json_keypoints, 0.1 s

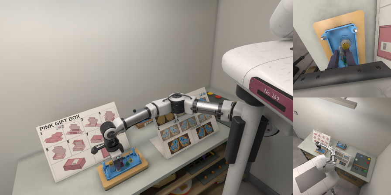R 308 631 56, 0 0 -100, 88 47 0, 22. Base. Camera -270 436 730, 89 2 -46, -3 -100 -9
{"arm": {"points": [308.3, 630.7, 175.7, 289.7, 620.8, 55.7, 326.9, 640.7, 55.7]}, "base": [0.0, 0.0, 0.000]}

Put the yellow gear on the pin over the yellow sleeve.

{"arm": {"points": [308.3, 630.6, 182.7, 289.7, 620.8, 62.7, 326.9, 640.6, 62.7]}}
